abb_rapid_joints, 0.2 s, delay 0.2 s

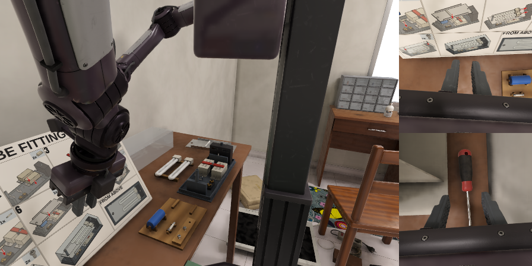R joints 79 15 -124 78 -21 1 -113, 507 50 124, 15 49 -86, 99 -9 12, 48. L joints 67 97 -128 132 -5 -31 -105, 286 304 165, 41 -11 -91, -26 -97 0, 18. Torso joints 917. Base. Camera -26 591 454, 26 -90 -35, -96 -28 2
T_ROB_R: MoveAbsJ [78.6,15.2,-124.4,77.6,-20.6,1.3,-112.5], vmax, fine, tool0;
T_ROB_R: g_MoveTo 48.0;
T_ROB_L: MoveAbsJ [66.7,97.0,-128.4,132.3,-5.2,-30.6,-104.7], vmax, fine, tool0;
T_ROB_L: g_MoveTo 17.9;
Set_torso [917.4];
Set_base [0.0,0.0,0.0];

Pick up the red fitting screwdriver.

T_ROB_R: MoveAbsJ [69.7,6.8,-125.7,60.7,-17.2,5.5,-115.2], vmax, fine, tool0;
T_ROB_L: MoveAbsJ [66.6,96.9,-128.4,132.4,-5.0,-30.7,-104.9], vmax, fine, tool0;
Set_base [0.1,0.1,0.0];
